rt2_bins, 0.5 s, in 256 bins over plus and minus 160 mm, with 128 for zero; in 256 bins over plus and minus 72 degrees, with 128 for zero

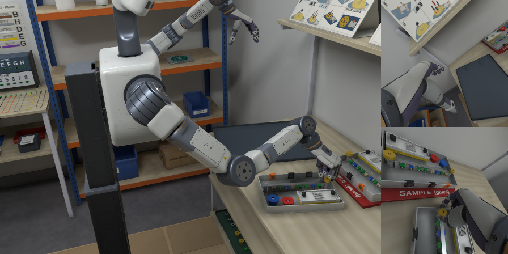R 685 -199 51, -1 1 -100, 74 -67 -1, 6, tips 7 32 125, 23 62 126, 7 45 70, -10 42 62, -22 41 56. L 552 297 464, 0 0 -100, -100 0 0, 96, tips 15 12 123, 21 -106 124, 4 -106 125, -13 -107 122, -28 -104 102. Base. Camera -9 -1138 814, 19 88 -44, 97 -23 -6

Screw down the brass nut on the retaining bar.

0 128 128 128 128 128 128 234 129 118 130 123 138 130 128 128 128 128 128 128 128 128 128 128 128 128 128 128 128 0 128 128 128 128 128 128 128 128 128 128 128 128 128 128 128 128 128 128
